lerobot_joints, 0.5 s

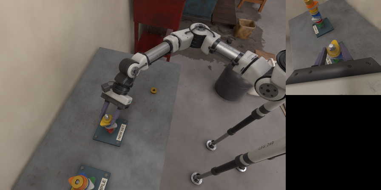R joints 17 90 -90 92 -70 44 -27, 709 439 132, -5 75 -66, 100 7 0, 43. Torso joints 597. Base. Camera 448 601 753, 29 -46 -84, -82 -58 4
{"j1.pos": 16.5, "j2.pos": 90.4, "j3.pos": -90.3, "j4.pos": 91.9, "j5.pos": -69.5, "j6.pos": 44.1, "j7.pos": -27.3, "grip.pos": 39, "t1.pos": 597.4, "forward.pos": 0.0, "left.pos": 0.0, "turn_left.pos": 0.0}

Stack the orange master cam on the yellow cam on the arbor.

{"j1.pos": 17.4, "j2.pos": 90.3, "j3.pos": -89.9, "j4.pos": 92.3, "j5.pos": -69.0, "j6.pos": 44.6, "j7.pos": -28.1, "grip.pos": 58, "t1.pos": 597.5, "forward.pos": -0.2, "left.pos": 0.1, "turn_left.pos": 0.0}
